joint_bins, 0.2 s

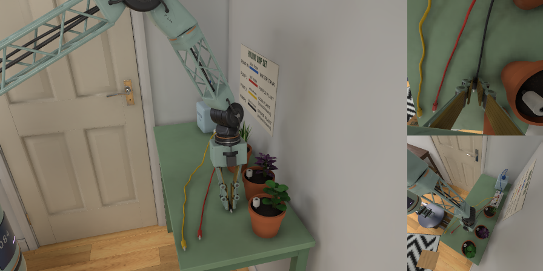R joints -10 59 94 -19 31 122, 844 89 25, -1 -17 -98, 100 -8 0, 13. Torso joints 232. Camera 572 -754 776, 19 86 -47, 97 -22 -3

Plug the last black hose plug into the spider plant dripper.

128 127 128 128 128 128 0 128
